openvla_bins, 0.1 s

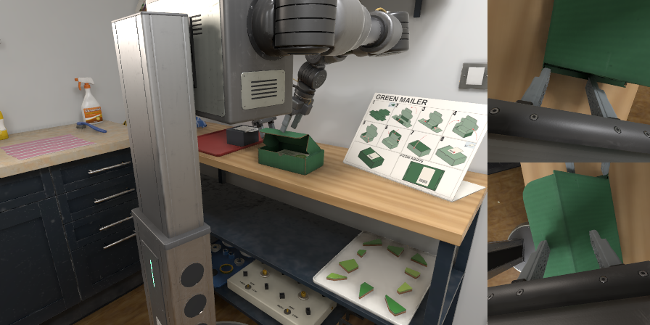R 169 -133 1181, -29 77 56, 66 -26 70, 62. L 112 -97 1333, 31 95 7, -66 27 -71, 55. Base. Camera 429, -3 -94 -33

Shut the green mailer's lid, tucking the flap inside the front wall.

128 130 129 129 128 128 143 128 129 128 128 128 128 128 128 128 128
